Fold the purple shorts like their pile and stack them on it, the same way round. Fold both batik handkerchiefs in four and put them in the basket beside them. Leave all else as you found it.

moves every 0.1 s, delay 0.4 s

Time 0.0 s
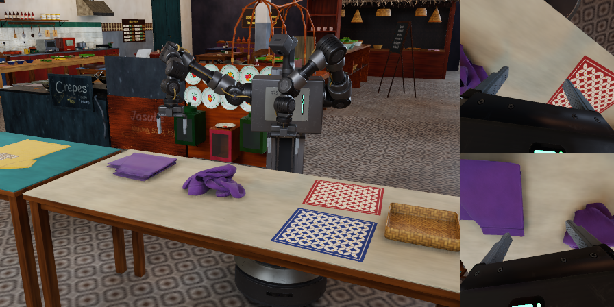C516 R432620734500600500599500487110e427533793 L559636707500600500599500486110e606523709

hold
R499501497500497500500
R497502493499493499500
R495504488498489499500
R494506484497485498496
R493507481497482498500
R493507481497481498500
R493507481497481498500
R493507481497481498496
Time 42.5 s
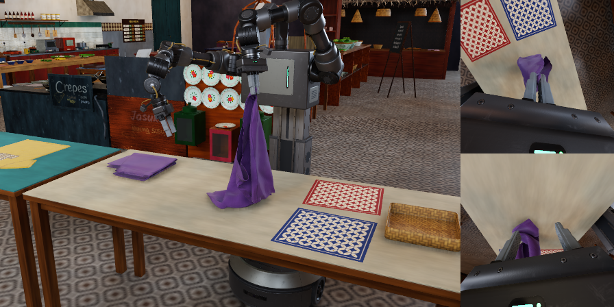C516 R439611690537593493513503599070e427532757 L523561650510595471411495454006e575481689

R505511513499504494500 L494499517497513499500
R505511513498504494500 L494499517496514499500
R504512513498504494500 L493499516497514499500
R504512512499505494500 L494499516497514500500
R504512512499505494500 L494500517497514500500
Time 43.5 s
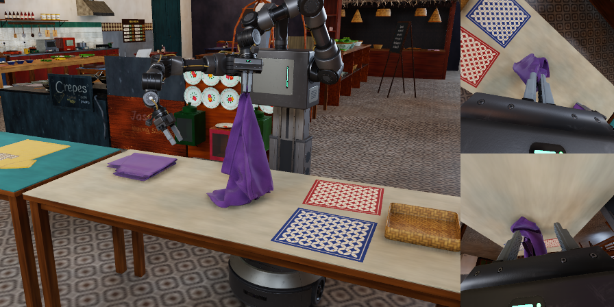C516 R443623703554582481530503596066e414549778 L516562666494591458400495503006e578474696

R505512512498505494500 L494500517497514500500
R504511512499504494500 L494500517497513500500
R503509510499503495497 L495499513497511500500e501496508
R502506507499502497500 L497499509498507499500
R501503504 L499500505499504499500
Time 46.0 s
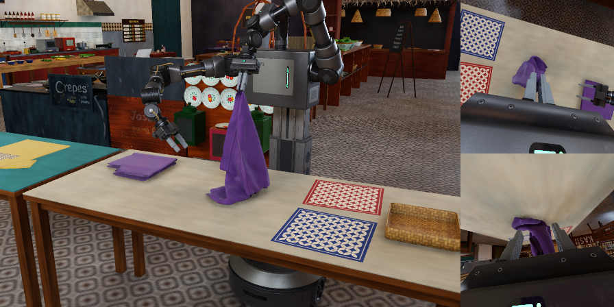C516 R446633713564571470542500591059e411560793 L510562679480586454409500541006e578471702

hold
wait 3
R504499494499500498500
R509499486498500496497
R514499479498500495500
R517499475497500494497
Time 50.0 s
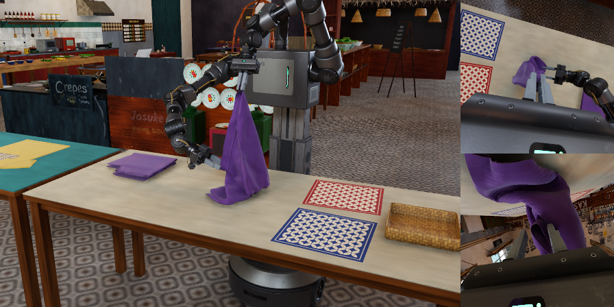C516 R494641673586534461541501591041e434589760 L510562679480586454409500541006e578471701

hold
hold
hold
hold
hold
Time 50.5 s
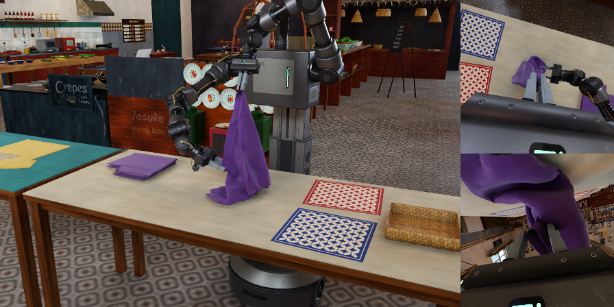C516 R497642671585534461542501591041e435590759 L510562679480586454409500541006e578471701

R500500500
hold
hold
hold
hold
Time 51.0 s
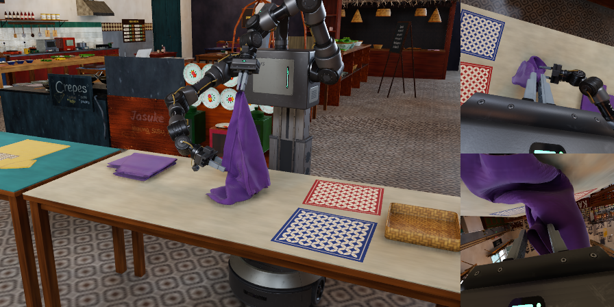C516 R497642671585534461542501591041e435590759 L510562679480586454409500541006e578471701

hold
hold
R500500500500500500480
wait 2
R501500501500500500497
R501500501500500500490
hold
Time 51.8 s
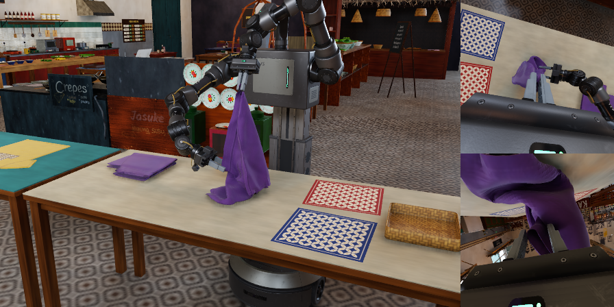C516 R497642671586534461542501591029e435590759 L510562679480586454409500541006e578471701

R500499500500500500510
hold
hold
R500500500
hold
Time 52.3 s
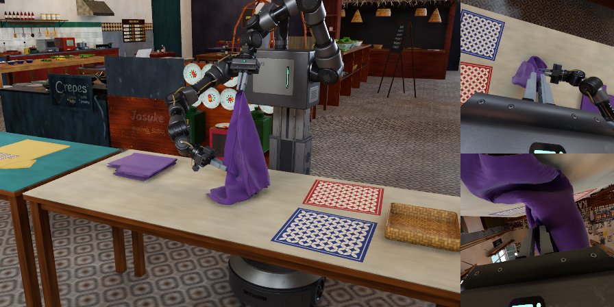C516 R497642671586534461541501591011e435590759 L510562679480586454409500541006e578471701

hold
hold
hold
hold
hold
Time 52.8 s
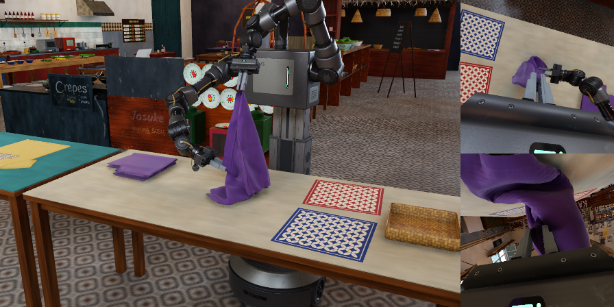C516 R497642671586534461541500591021e435590759 L510562679480586454409500541006e578471701

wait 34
R500500500500500500490
R500500500500500500490
R500500500500500500490
R500499500500500500492
R501499501500500500494
R501500501500500500494
hold
R500500500
hold
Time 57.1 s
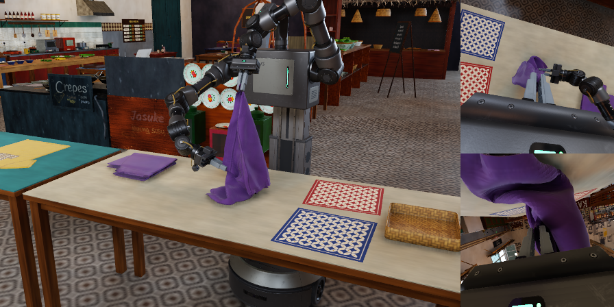C516 R497642671586534461541500591003e435590759 L510562679480586454409500541006e578471701

hold
hold
hold
hold
hold
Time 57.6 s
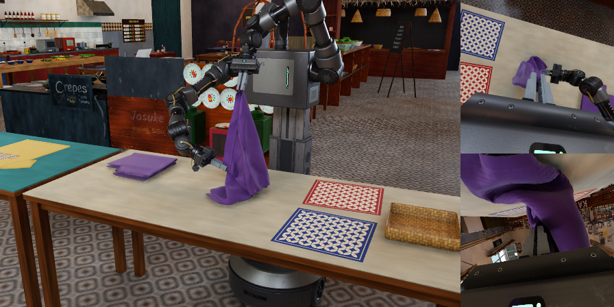C516 R497642671586534461541500591003e435590759 L510562679480586454409500541006e578471701

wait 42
R494495503501501502500 L502498499501498501500
R486490505501501504500 L504496496502495502500
R478484508501502506500 L506494494503491503500
R475481510502502507500 L507493493503489503500
R472478510503502508500 L507493491503489503500
R472476509503502508500e481471512 L507493491503489503500
R473475509502502508500e482470512 L507493490504488503500
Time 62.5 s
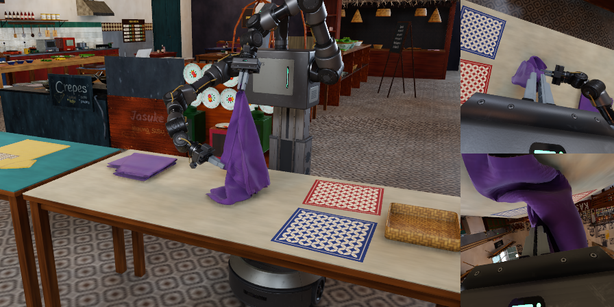C516 R492639673583539460543501590003e431586762 L511561678481587455406497535006e579471700

R474475508502503508500 L506492489504488503500
R475473507502503509500 L505492489504487504500
R476472507502503510500 L504492490503487504500
R477472506502503512500 L504492490503487505500
R477472505501504513500 L503492489502488506500
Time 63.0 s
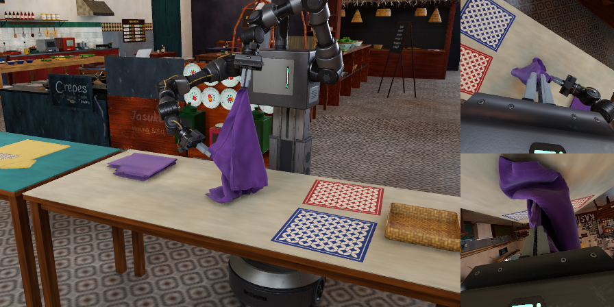C516 R478627678575552458547504588003e422573769 L514557673485589457402490514006e583471698

R477470504500505514500 L502492488502487507500
R478470504500504513500 L501492488502487507500e505500497
R478469503501504514500 L500492488503487507500e505500497
R479469503501505514500 L500492488502488507500
R480468502500505514500 L500492487502488507500
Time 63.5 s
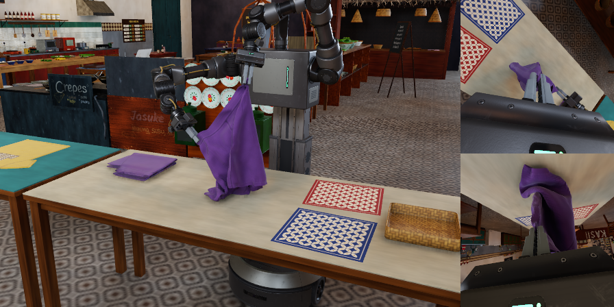C516 R466612680559567454551513585003e416558774 L516553667486590458402480491006e585472695

R481467501500505513500 L501492486502488506500
R483466499501504514500 L500491486502487507500
R484466498501504514500e507464493 L499492487502487507500
R486464497500504515500 L499492486501487508500
R489464496499504515500 L500492485500488508500
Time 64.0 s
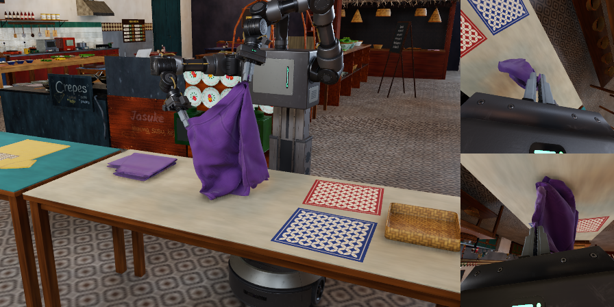C516 R455596682537579450554526580003e415542776 L516550660484590458410470468006e588472692

R490464495499503515500 L500491485499489508500
R491463494499502514500 L500492485497489508500
R490463493499501514500e514467493 L499492484497489508500
R490463493498501514500e518460494 L499492484497489508500
R490463493498501514500e520459496 L499492484497489508500
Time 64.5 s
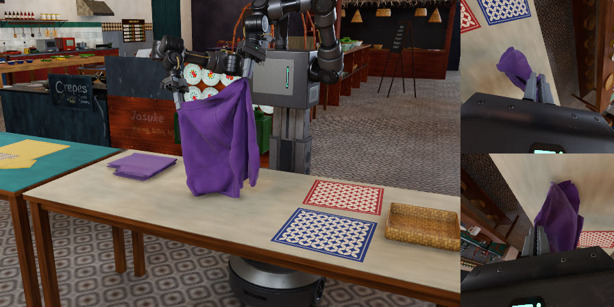C516 R448578680512585448550540577003e419525773 L516546653482588456424459449006e589474690

R491463492498502514500e522460496 L500492485496489508500
R492463491499502514500e524462495 L500492485497490507500
R492462491499501514500e527462495 L499493484497490507500
R491462491498501514500e526468495 L499494484497490508500
R491463491498501514500e524474495 L499494484497490508500
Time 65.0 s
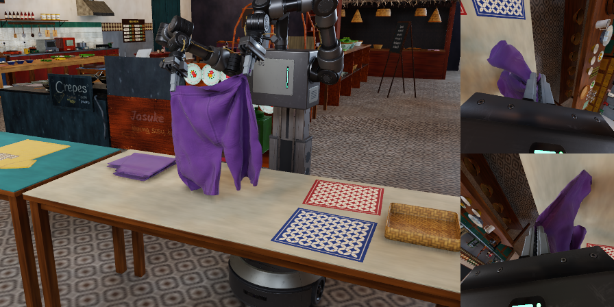C516 R442559676490584446541553574003e428506770 L515542644480582447442446439006e590474688

R494471493499501511500e521479495 L499494488497492506500
R496480495499501507500e518482498 L499496492498494504500
R497489498499501504500e511488500
L500499499
hold
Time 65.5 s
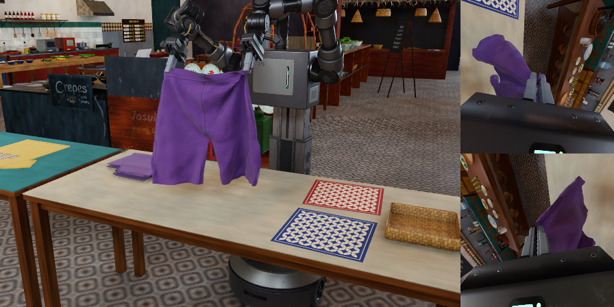C516 R438541671470578444528563573003e441491767 L515539636479577440460437433006e589475687

R500500500
hold
hold
hold
hold
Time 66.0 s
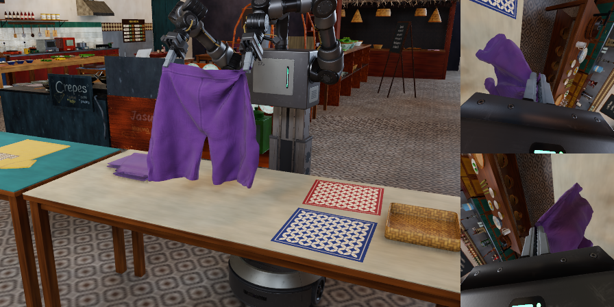C516 R437538670467576444527564572003e444488767 L514538635480576438463436433006e588476687

L500499501
hold
hold
hold
hold
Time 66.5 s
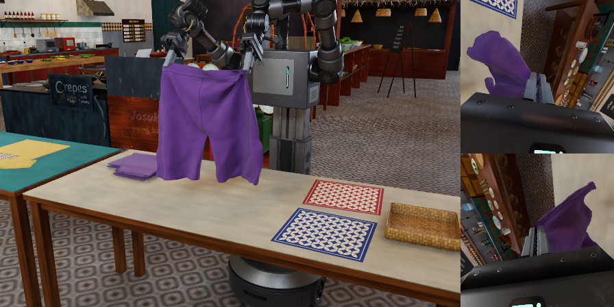C516 R438538670467576444527564572003e444488767 L514538635479576439463436433006e588476687

hold
hold
hold
hold
hold
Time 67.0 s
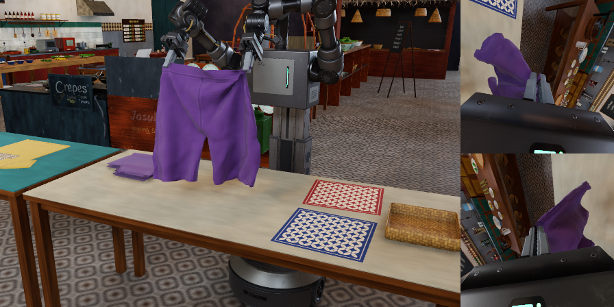C516 R438538670467576444527564572003e444488767 L514538635479576439463436433006e588476687

hold
hold
hold
hold
hold
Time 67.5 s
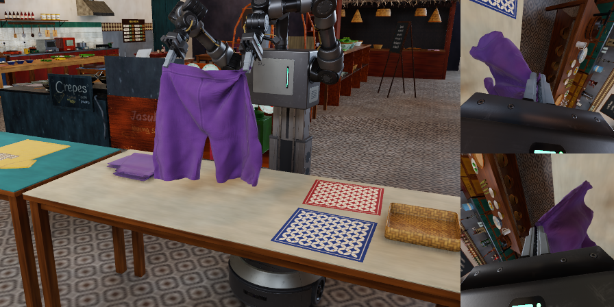C516 R438538670467576444527564572003e444488767 L514538635479576439463436433006e588476687

hold
hold
hold
hold
hold
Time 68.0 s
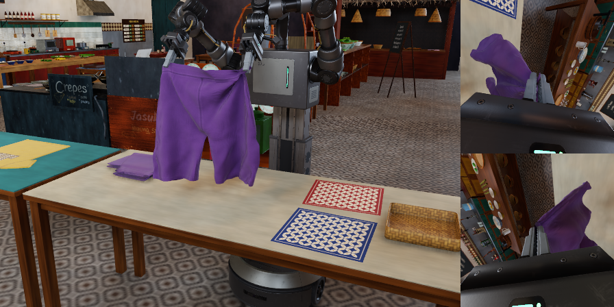C516 R438538670467576444527564572003e444488767 L514538635480576439463436433006e588476687

hold
hold
hold
hold
hold
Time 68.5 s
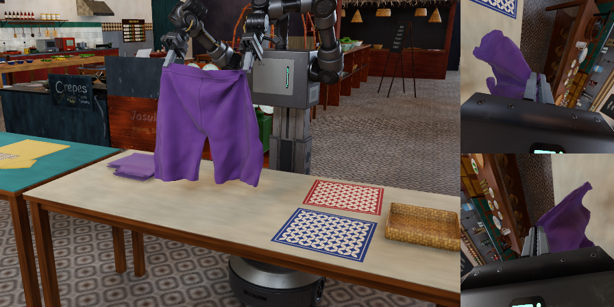C516 R438538670467576444527564572003e444488767 L514538635480576439463436433006e588476687

hold
hold
hold
hold
hold
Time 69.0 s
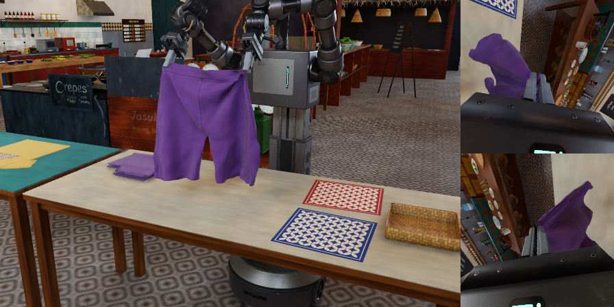C516 R438538670467576444527564572003e444488767 L514538635480576439463436433006e588476687

hold
hold
hold
hold
hold
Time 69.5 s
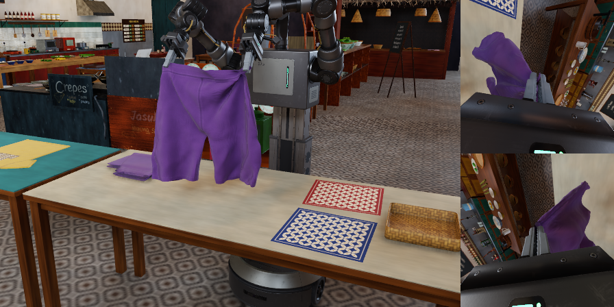C516 R438538670467576444527564572003e444488767 L514538635480576439463436433006e588476687

hold
hold
hold
hold
hold
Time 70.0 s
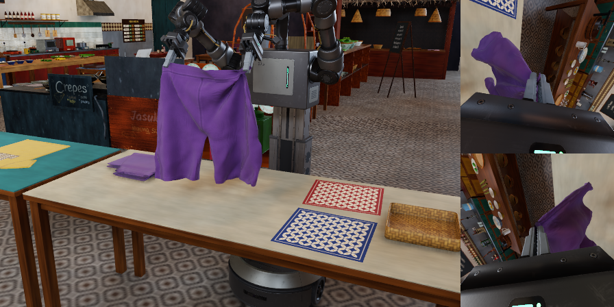C516 R438538670467576444527564572003e444488767 L514538635479576439463436433006e588476687

hold
hold
hold
hold
hold
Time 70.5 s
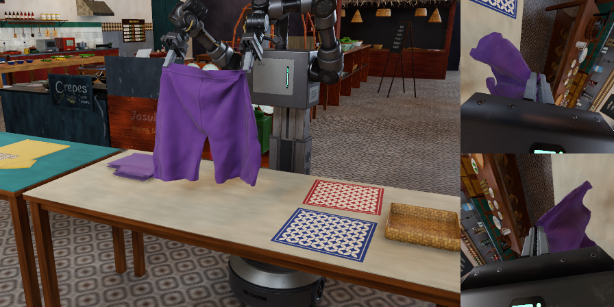C516 R438538670467576444527564572003e444488767 L514538635479576439463436433006e588476687

hold
hold
hold
hold
hold
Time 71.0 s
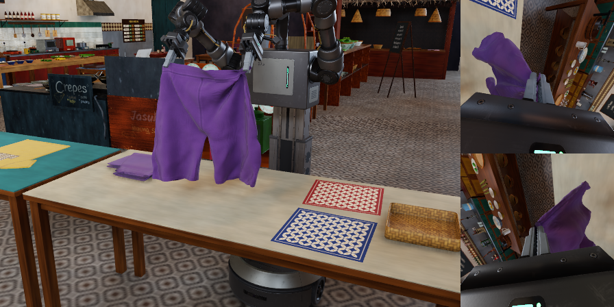C516 R438538670467576444527564572003e444488767 L514538635479576439463436433006e588476687

hold
hold
hold
hold
hold
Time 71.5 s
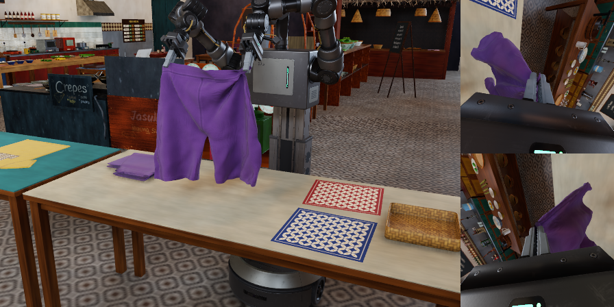C516 R438538670467576444527564572003e444488767 L514538635479576439463436433006e588476687

hold
hold
hold
hold
hold
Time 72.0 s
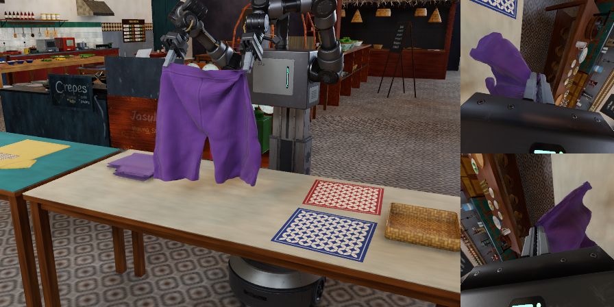C516 R438538670467576444527564572003e444488767 L514538635479576439463436433006e588476687

hold
hold
hold
hold
hold
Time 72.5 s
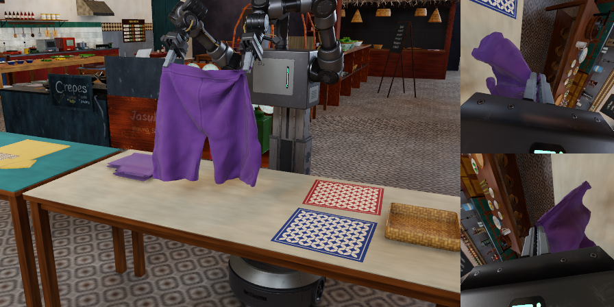C516 R438538670467576444527564572003e444488767 L514538635479576439463436433006e588476687

hold
hold
hold
hold
hold
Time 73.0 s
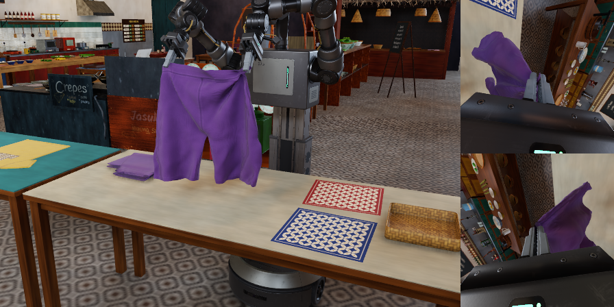C516 R438538670467576444527564572003e444488767 L514538635480576439463436433006e588476687

hold
hold
hold
hold
hold
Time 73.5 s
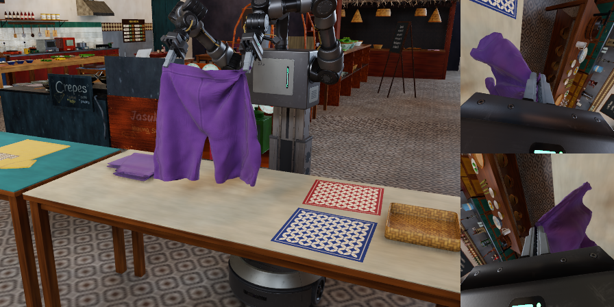C516 R438538670467576444527564572003e444488767 L514538635479576439463436433006e588476687

hold
hold
hold
hold
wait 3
R497500494498500501500 L498499493498500501500
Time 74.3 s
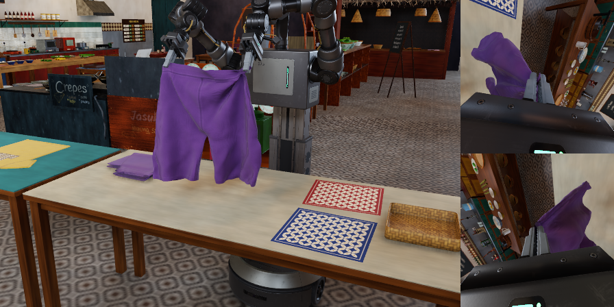C516 R438538670467576444527564572003e444488767 L514538635479576439463436433006e588476687

R492500486497499503500 L495500485497500502500
R487501478495499504500 L492502476495500503500
R484503472494499505500 L490503469493500503500e493509493
R483505470493499505500 L489505467492501503500e492511492
R483505471493499506500 L488505468492501504500e493516486
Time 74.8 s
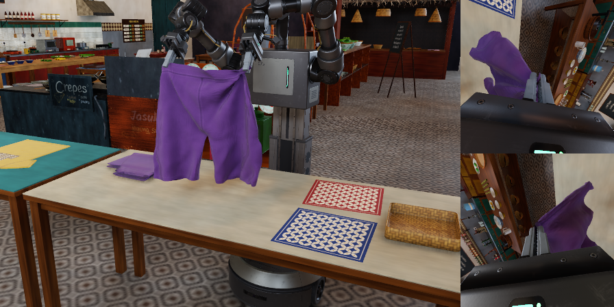C516 R436538668466574442525566571003e444489766 L513538633479575437464434434006e588477686

R484506472493499506500 L488506469492501504500e495523478
R485506471493499506500 L488507470492501504500e495526476
R485509470493500505500 L489509469493501504500e494525479
R486511471493500503500 L488511470493501503500e493521485
R487514473493499503500 L488513472493502503500e493519488
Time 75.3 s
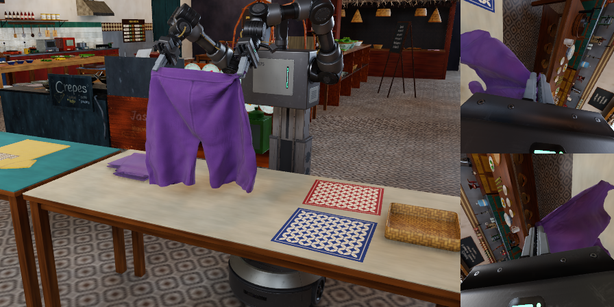C516 R428541653461564434518575563003e444495759 L507541616474565429467424444006e584484680

R488516479494499503500 L490516478494502503500
R495521494498500501500 L497521493498502501500
R503523510502500499500 L505524509502501499500
R510522521504501498500 L511523521504501498500
R512521527504501498500e491497512 L513520526504501498500
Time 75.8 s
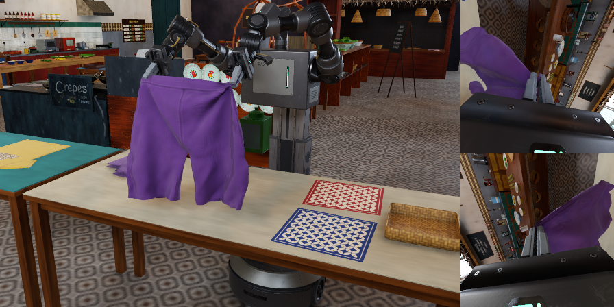C516 R421548638458555427512583555003e444505750 L501548602469555423470417453006e581495672

R512520528504501498500 L513519527504501498500
R512521527505501498500 L513520526505500498500
R511521526505501498500 L512521525505500497500e504497500
R512521527505501498500 L512521525505500497500e503497501
R512519527505501498500 L513519526505500498500e503498500
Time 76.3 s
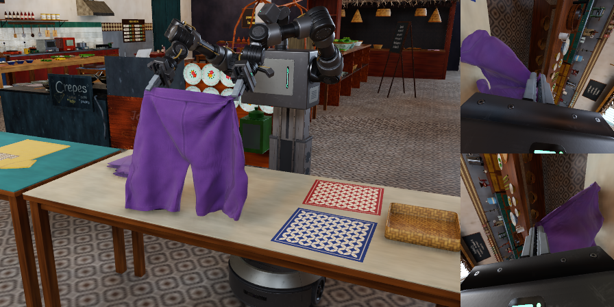C516 R425560647459560431515579559003e440506754 L505560611468560426466420450006e584497669

R512519528505501498500 L513519527505500498500e503499499
R512519528505501497500 L513519527505501497500
R512520527505500497500 L513521526504501497500
R511521525505500498500 L512522525504500497500
R511522525504501498500 L511522525504500498500
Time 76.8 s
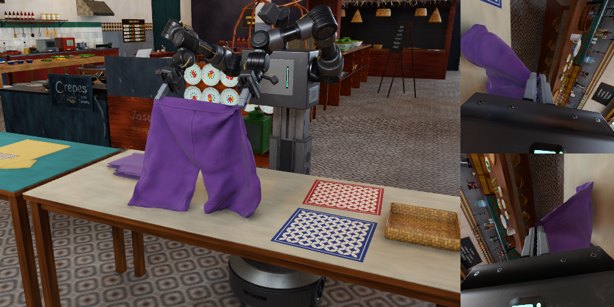C516 R431570660460566437518573565003e436506758 L511570624470567432463426443006e586496669

R511523525504501498500 L511522524504500498500
R511523525504501498500e498502502 L512523524504500498500
R511523523504501498500 L512523523504500497500e492504501
R511523523504501498500 L511523523504500497500e491504501
R510524523504501498500 L511523522504500498500e491507500
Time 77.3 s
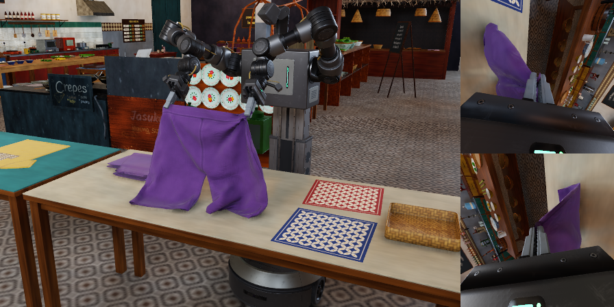C516 R437581673463573442522567570003e433508761 L517581637472573437460432439006e586498667

R509523521504500499500 L510523521503500498500e491508499
R506515514 L507515514e493505500
L503505505501500499500e498501500
hold
hold
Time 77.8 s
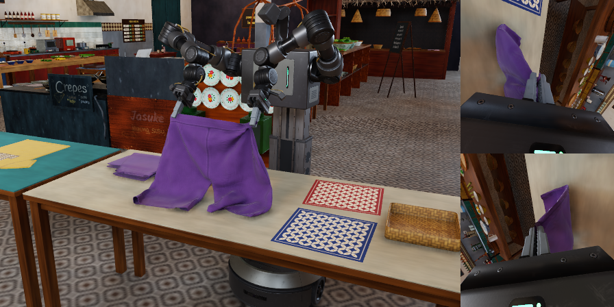C516 R442594685464577448525562575003e431511761 L522594649475578442457438435006e581501667

hold
hold
hold
hold
R505509509502501499500 L505509509502499499500
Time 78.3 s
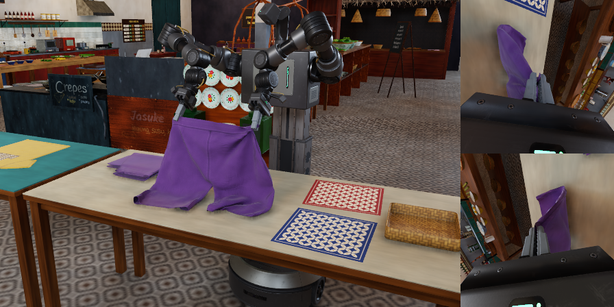C516 R443595686464578448524561575003e431511761 L523595650476578443456439434006e581502667

R509519518503501498500 L509519518503500498500
R510525523504501498500 L511525523503500498500
R509525523504501499500 L510525523503500498500
R510525523504500499500 L510524522504500498500
R511524522504500498500 L511524522504500498500
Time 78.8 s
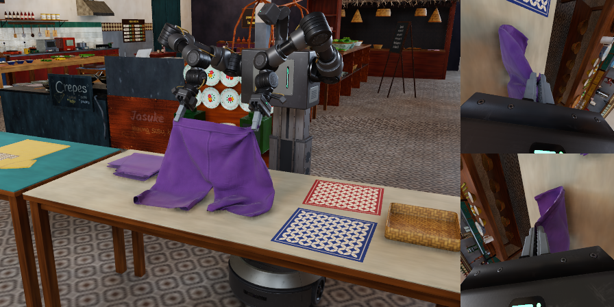C516 R445599690465579450526559576003e431512760 L525599653477580445456441433006e579503667

R511523522504501498500 L511524523504500498500e483512504
R511524523504501498500 L511524523504500498500
R510524523504501498500 L511524523504500497500
R510524523504501498500e502510492 L511524523504500497500
R511524523504501498500 L511524523503500497500
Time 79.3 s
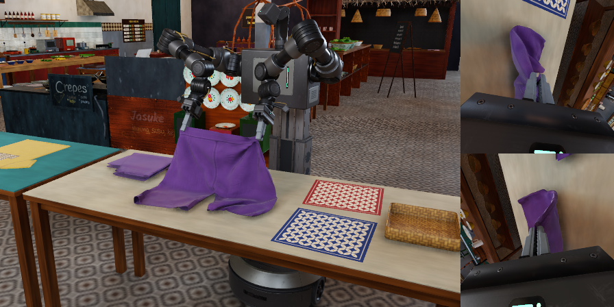C516 R450612701467583456528553580003e430518758 L530612665479584450454446429006e571510667

R511524524504500498500 L511524522504500498500
R511523523504500498500 L511524523504500498500
R510523523504501498500 L511523523504500498500
R511524523504501499500 L511523523504500497500
R511525523505501499500 L511524523504500497500
